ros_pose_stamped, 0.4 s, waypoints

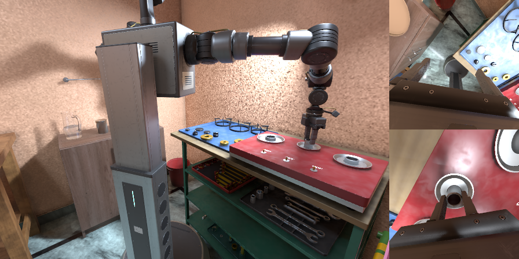R 274 -704 115, 0 0 -100, -93 -36 0, 35. L 584 187 392, 0 0 -100, 0 -100 0, 110. Base. Camera -677 -492 436, 89 36 -30, 37 -93 -2
right_pose: {position: {x: 0.2741, y: -0.7038, z: 0.1148}, orientation: {x: 0.824, y: -0.567, z: -0.001, w: 0.000}}
right_gripper: {position: 0.0355}
left_pose: {position: {x: 0.5842, y: 0.1866, z: 0.3921}, orientation: {x: 1.000, y: 0.000, z: 0.000, w: 0.000}}
left_gripper: {position: 0.1100}
base: {forward: 0.0000, left: 0.0000, turn_left: 0.000}

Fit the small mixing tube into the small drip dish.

right_pose: {position: {x: 0.2740, y: -0.7041, z: 0.1029}, orientation: {x: 0.824, y: -0.567, z: 0.000, w: 0.001}}
right_gripper: {position: 0.0267}
left_pose: {position: {x: 0.5841, y: 0.1867, z: 0.3921}, orientation: {x: 1.000, y: 0.000, z: 0.000, w: 0.000}}
